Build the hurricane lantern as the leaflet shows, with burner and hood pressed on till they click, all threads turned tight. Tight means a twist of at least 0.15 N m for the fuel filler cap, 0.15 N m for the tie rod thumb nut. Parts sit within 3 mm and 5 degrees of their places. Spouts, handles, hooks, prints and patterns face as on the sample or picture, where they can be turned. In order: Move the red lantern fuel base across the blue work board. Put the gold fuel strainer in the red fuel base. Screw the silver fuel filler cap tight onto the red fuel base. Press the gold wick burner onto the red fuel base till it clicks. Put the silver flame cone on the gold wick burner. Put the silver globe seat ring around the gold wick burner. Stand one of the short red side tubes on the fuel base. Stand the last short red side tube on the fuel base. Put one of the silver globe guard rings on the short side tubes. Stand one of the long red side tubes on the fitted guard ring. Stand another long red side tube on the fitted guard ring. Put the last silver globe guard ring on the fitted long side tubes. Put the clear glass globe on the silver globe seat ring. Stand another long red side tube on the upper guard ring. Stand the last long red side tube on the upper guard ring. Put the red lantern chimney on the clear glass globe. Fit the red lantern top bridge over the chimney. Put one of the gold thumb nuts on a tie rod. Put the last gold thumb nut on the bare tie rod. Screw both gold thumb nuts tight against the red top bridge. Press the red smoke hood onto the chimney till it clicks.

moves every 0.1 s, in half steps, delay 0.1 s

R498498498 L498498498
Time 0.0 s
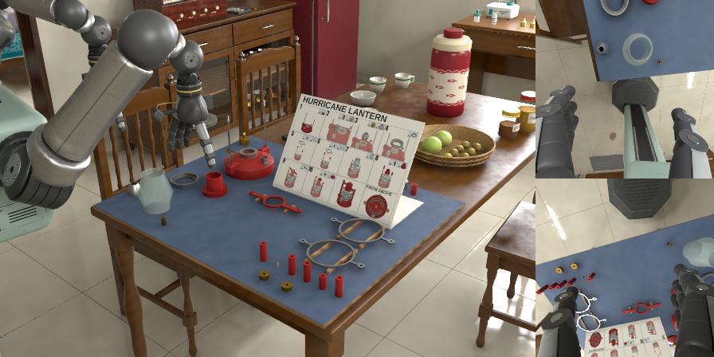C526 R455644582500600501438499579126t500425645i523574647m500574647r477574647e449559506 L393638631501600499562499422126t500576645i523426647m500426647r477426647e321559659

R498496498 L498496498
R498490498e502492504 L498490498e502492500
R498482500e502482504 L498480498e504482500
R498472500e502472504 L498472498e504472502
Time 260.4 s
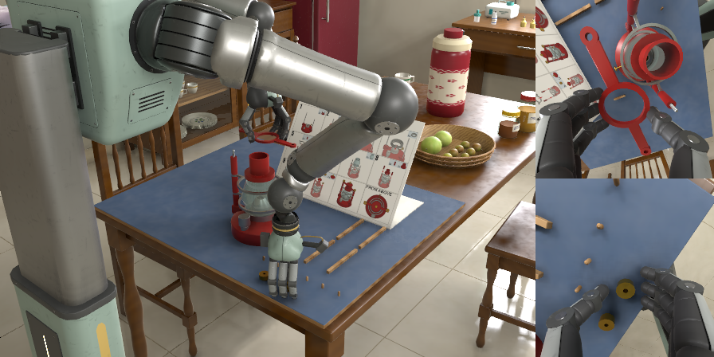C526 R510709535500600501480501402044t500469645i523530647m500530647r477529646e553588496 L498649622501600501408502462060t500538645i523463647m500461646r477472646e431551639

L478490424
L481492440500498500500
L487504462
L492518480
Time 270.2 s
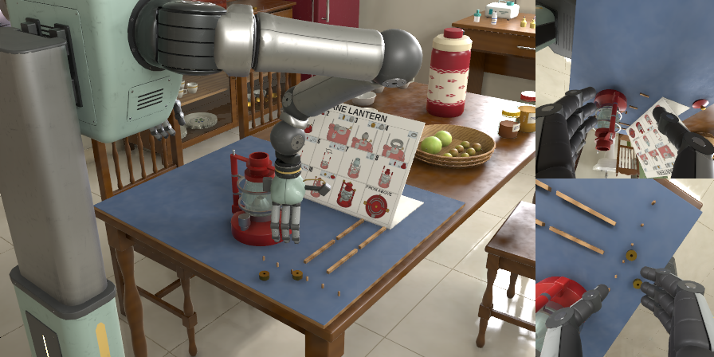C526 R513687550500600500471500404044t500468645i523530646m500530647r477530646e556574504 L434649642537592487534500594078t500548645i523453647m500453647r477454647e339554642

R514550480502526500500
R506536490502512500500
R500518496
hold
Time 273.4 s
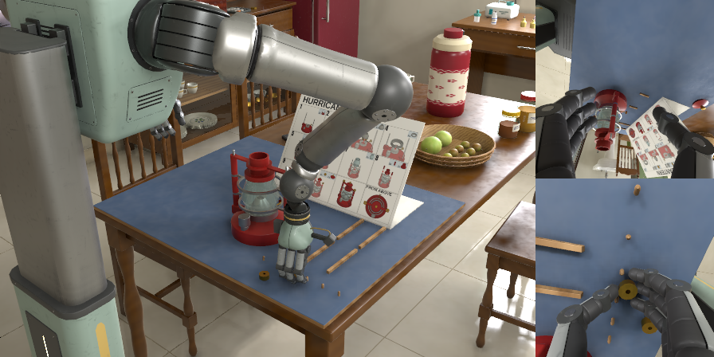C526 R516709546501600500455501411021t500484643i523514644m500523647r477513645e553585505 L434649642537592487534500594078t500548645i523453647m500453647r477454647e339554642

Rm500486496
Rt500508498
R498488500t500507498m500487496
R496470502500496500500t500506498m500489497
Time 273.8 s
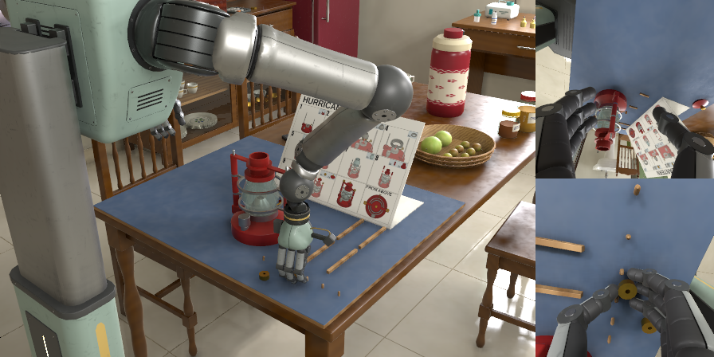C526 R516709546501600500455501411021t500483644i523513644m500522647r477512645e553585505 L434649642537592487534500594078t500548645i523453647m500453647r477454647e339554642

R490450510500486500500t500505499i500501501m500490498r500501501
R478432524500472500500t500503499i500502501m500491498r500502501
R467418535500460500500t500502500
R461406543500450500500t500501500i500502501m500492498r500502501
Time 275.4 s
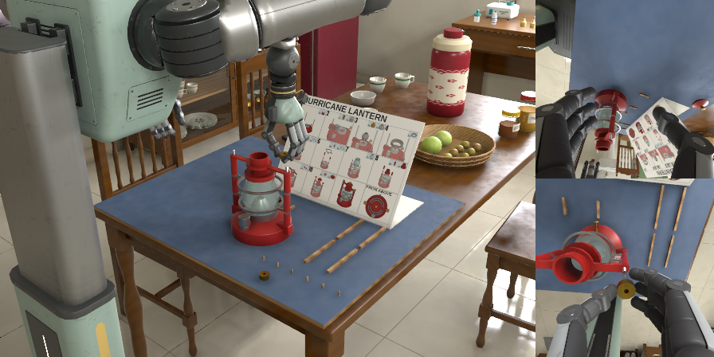C526 R510648588500600501586501450022t500482644i523515645m500521647r477514645e547544532 L434650642537592487534500594078t500548645i523453647m500453647r477454647e339554642

R504516504500492500500t500504499m500493498r500501500
R502510498t500503499i500501501
R502502496t500502499i500502501m500494498r500502501
Rt500501500
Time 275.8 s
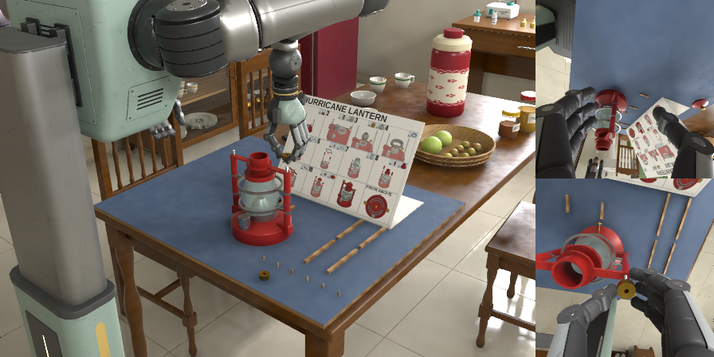C526 R511650590500600501589501455022t500481645i523515646m500521648r477515645e547545534 L434649642537592487534500594078t500548645i523453647m500453647r477454647e339554642

hold
R498500498500500498500
R496506498498498494500i500501500r500501500
R496510498498498494500m500495499
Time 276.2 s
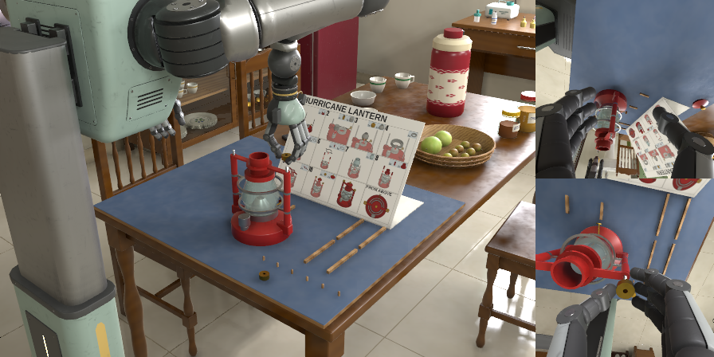C526 R511650590501600501589499455023t500480645i523516646m500520647r477516646e546545534 L434649642537592487534500594078t500548645i523453647m500453647r477454647e339554642

R498510498498500496500m500496499
R500510498
R502508496m500495499
R500508496t500503499
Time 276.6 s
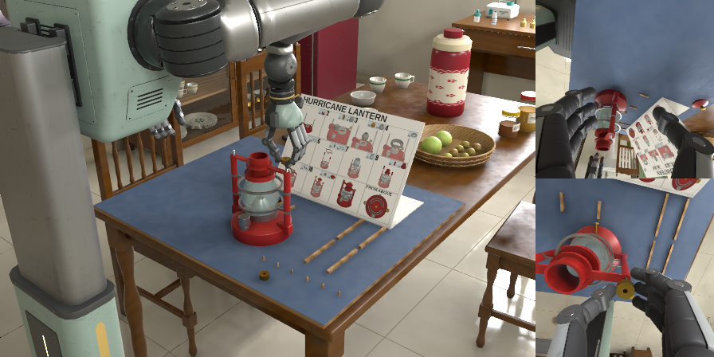C526 R511653590503600499589497455023t500480645i523517646m500520647r477517646e545546537 L434649642537592487534500594078t500548645i523453647m500453647r477454647e339554642

R500508496
R500508498
R500504498
hold
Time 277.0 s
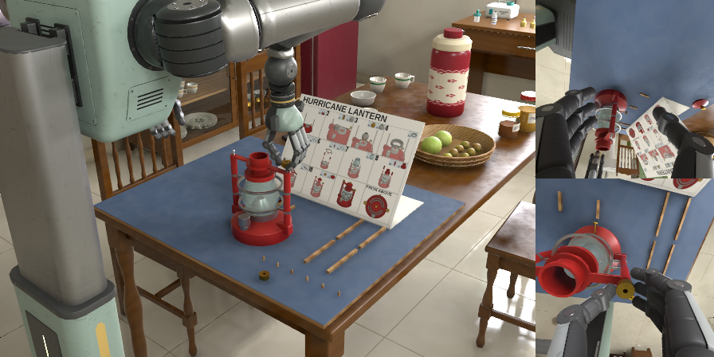C526 R511655590503600499589497455023t500480645i523517646m500520647r477517646e545547537 L434649642537592487534500594078t500548645i523453647m500453647r477454647e339554642

R500500496
hold
hold
hold
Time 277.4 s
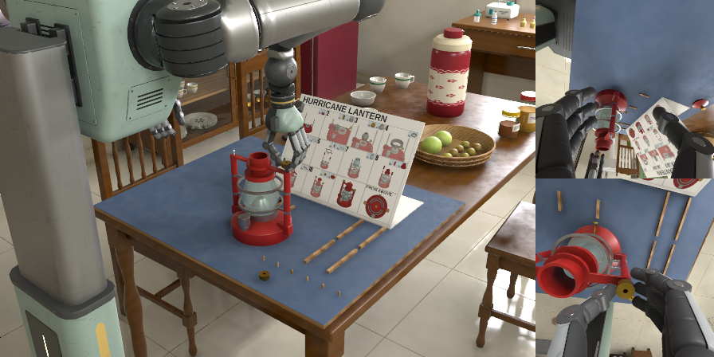C526 R511655590503600499589497455023t500480645i523517646m500520647r477517646e545548537 L434649642537592487534500594078t500548645i523453647m500453647r477454647e339554642

R500506498500500502500
R500510496502508504500
R502508496502548504500
R502502498502592502500
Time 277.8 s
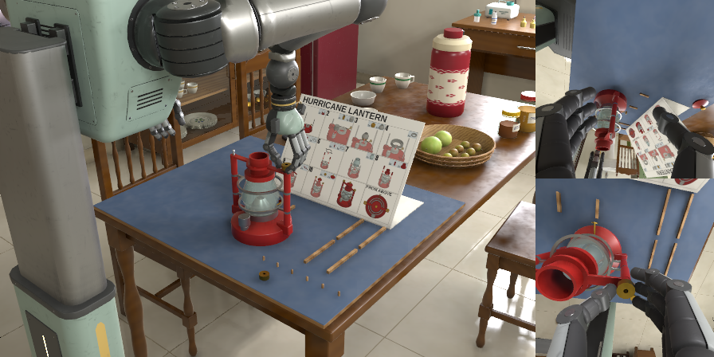C526 R511657590502600500586498448023t500480645i523517646m500520648r477517646e545549537 L434649642537592487534500594078t500548645i523453647m500453647r477454647e339554642

R500500498502610500500
R500498498502614500500e506522492
R500498498502614500500t500501499
R500498498502614500500
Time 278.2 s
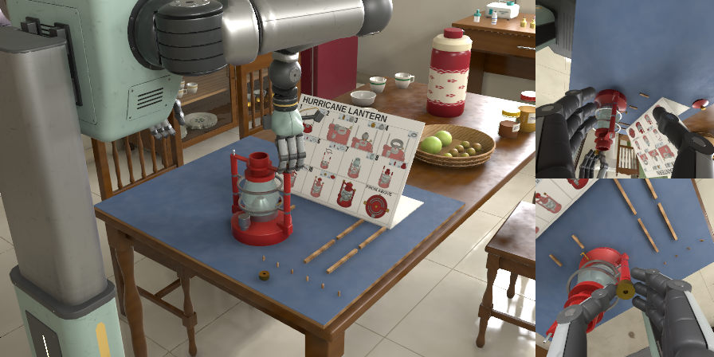C526 R511657590500600500521500402021t500481645i523517646m500520647r477517646e547554534 L434649642537592487534500594078t500548645i523453647m500453647r477454647e339554642

R500500498502616500500t500501500m500496499e502506496
R500498498502614500500t500503499m500495498e500496502
R500498498500614500500t500505499i500499500m500494498r500498500
R500500498500614500500t500504499e500498502 Le506498502
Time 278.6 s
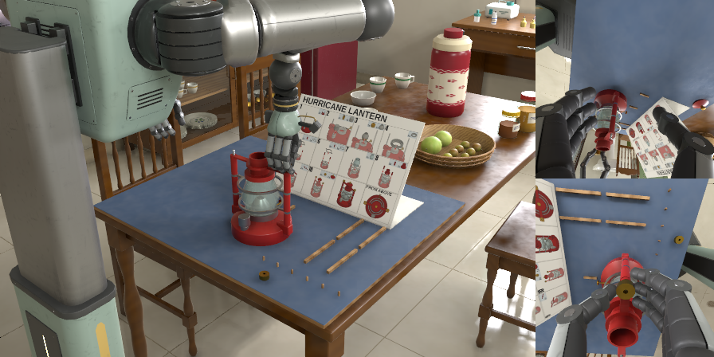C526 R511657590500600500429500429021t500481645i523517646m500519647r477517646e548557533 L434649642537592487534500594078t500548645i523453647m500453647r477454647e339554643

R500498496502612500500r500499500
R500498496500616500500t500502500m500495499e500500502
R500498496500616500500r500501500e498494504
R498498498500616500500t500501500i500501500m500496499 Le504504502
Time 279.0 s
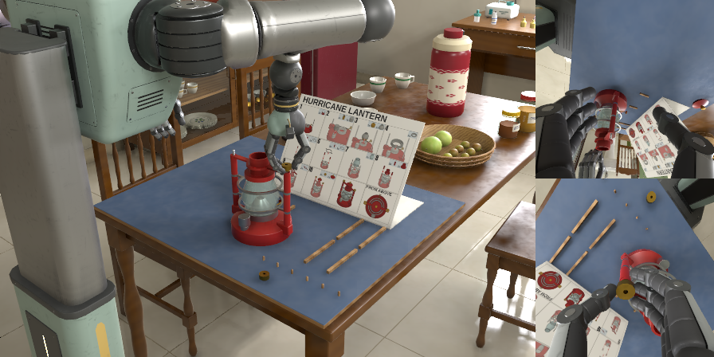C526 R512657589500600500400500497021t500481645i523516646m500520647r477515646e548557532 L434649642537592487534500594078t500548645i523453647m500453647r477454647e339553642

R498500496500614500500e498498502 Le500506502
R500500496500612500500m500497499r500501500
R500498496500614500500e500506500
R500500496502616500500i500501500e500498502
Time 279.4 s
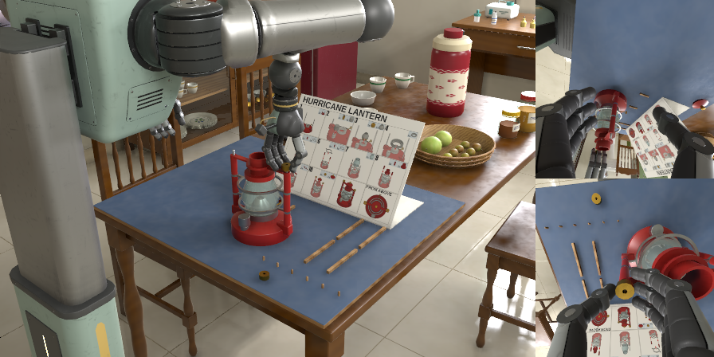C526 R511657589500600500433500574021t500480645i523517646m500519647r477516646e548557533 L434649642537592487534500594078t500548645i523453647m500453647r477454647e339554642

R498500496502616500500
R498498496500614500500e498500502 Le502502502
R498500498500612502500e498494506
R498500498500604500500t500501499r500501500
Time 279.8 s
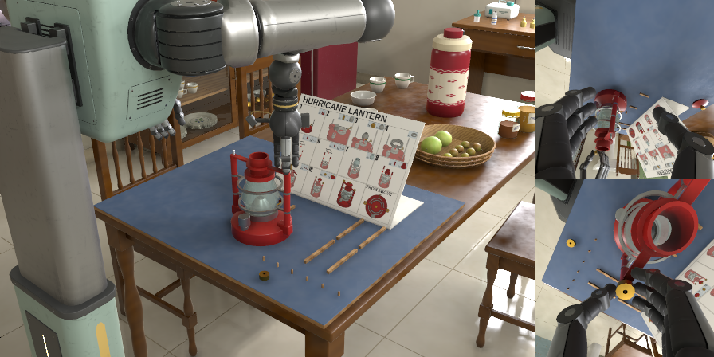C526 R511657589500600501514499599022t500480645i523518646m500519647r477517646e548557533 L434649642537592487534500594078t500548645i523453647m500453647r477454647e339554642

R500498498500568500500
Rt500502499
Rt500505499i500499500m500496499r500499500
Rt500508497i500497499m500494498r500497499
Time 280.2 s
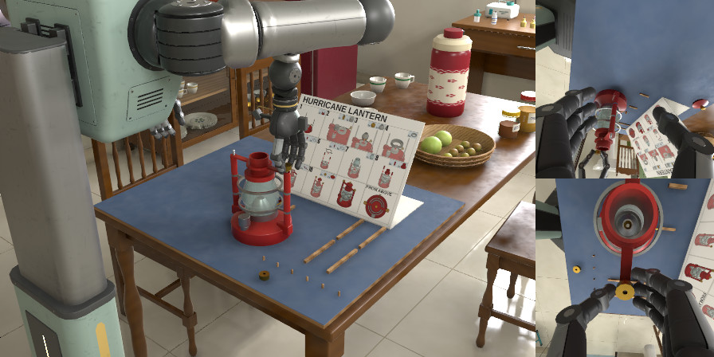C526 R511657589500600500552500585022t500480645i523518646m500519647r477517646e548558532 L434649642537592487534500594078t500548645i523453647m500453647r477454647e339554642

Rt500506498m500495499 Lt500498500i500501500m500502500r500502500
Rt500501500i500500499m500498500r500501500 Lt500495500i500505500m500505500r500505500
R500498496500502500500t500498500i500502500m500501500 Lt500491500i500508500m500508500r500509500
Ri500503501r500503501 Lt500489500i500510500m500510500r500511500
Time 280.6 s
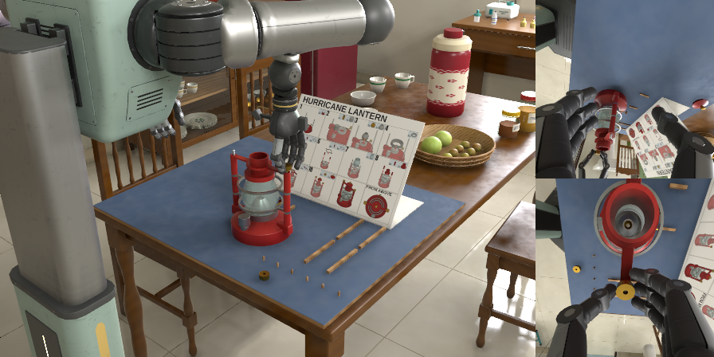C526 R511657589500600500552500586022t500480645i523516645m500520647r477516646e548558532 L434649642537592487534500594073t500546645i523455647m500456647r477456647e339554642

Rt500498500i500503501m500501500r500503501 Lt500490500i500511500m500511500r500511500
Rt500498500i500503501m500501500r500503500 Lt500490500i500510500m500510500r500505500
Rt500496500i500504500m500503500r500504500 Lt500495500i500505500m500505500r500505500
Rt500494500i500507500m500506499r500507500 Lt500499500i500501500m500501500r500501500
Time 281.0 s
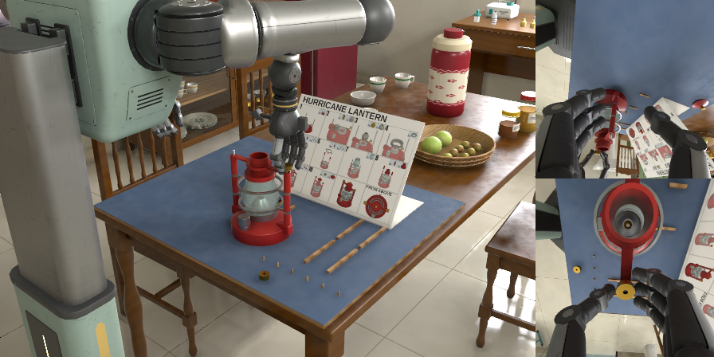C526 R511657589500600500552500585027t500477645i523520646m500522647r477520646e548558532 L434649642537592487534500594048t500534645i523468647m500468647r477467647e339554642

R500500498m500505499 Lt500496499i500503499m500502499r500504499
Lt500498500i500502500m500502500r500501500
Rm500501500 Lt500496500i500502500m500502500r500502500
Lt500492498i500505499m500504499r500504499
Lt500499500i500501500m500501500r500501500
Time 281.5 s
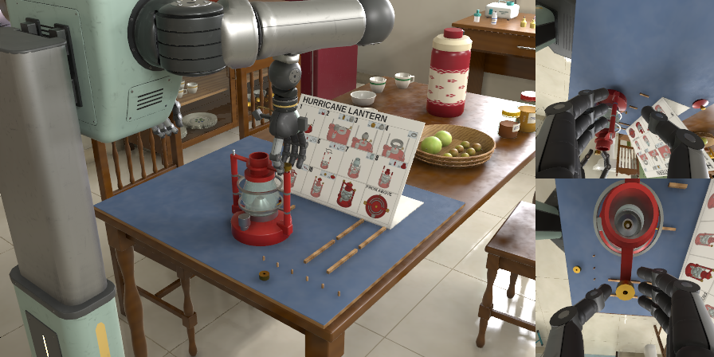C526 R511657589500600500552500585036t500472645i523525646m500526647r477526646e548558532 L434649642537592487534500594044t500532645i523470647m500470646r477469646e339554642

Lt500502500i500499500m500499500
hold
hold
R500494496 L502500494
R500476496 L514508476502494502500
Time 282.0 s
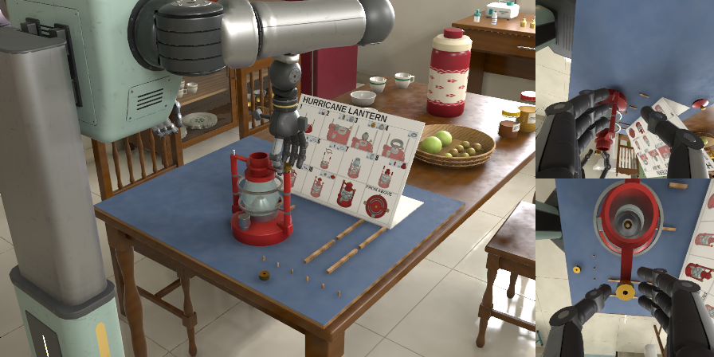C526 R511657589500600500552500585037t500472645i523526646m500526647r477526647e548558532 L434649642537592487534500594044t500531644i523470647m500470646r477471646e339554642

R500460494500496500500e502468498 L529516455502488506500
R502464484500482498500e498452500 L543528431502482508500
R503472474498466496500e498450500 L556536415504476510500e609510544
R501476460498448492500e500462494 L562540405504474510500e637514543
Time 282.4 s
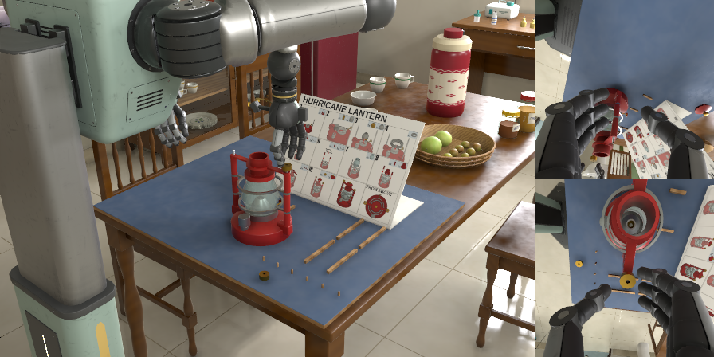C526 R511651587501600500544499590037t500472645i523526646m500526647r477526647e548552532 L441655631533594492523500597044t500532644i523470647m500470646r477471646e348555647

R501478452498436490500e504470486 L564540403502474510500e653522533
R501480446498430490500e504462484 L562542403500474510500e668532517
R501476446500426490500e500446482 L562542401500472510500e678538498
R501476444500426490500e505452472 L562542403500472510500
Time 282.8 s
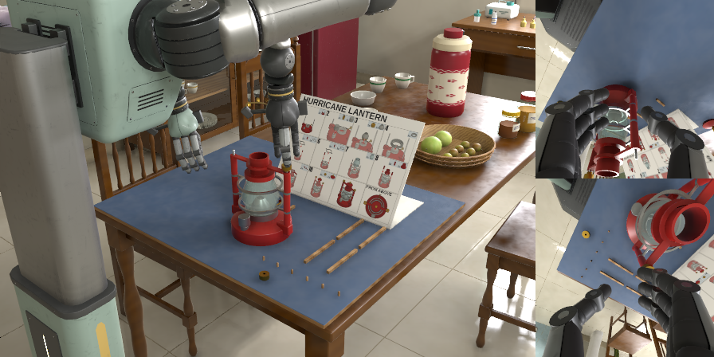C526 R511646578508600502496499600037t500472645i523526646m500526647r477526647e549543529 L455665610526597499503500600044t500532644i523470647m500470646r477471646e381560654

R501478442502424488500e511468462 L564542401500472510500
R505482448504426490500e517480448 L564540403500474512500
R511484452504426490500e525504434 L564542401498474512500
R521492460506426492500e532520413 L564542403498472510500
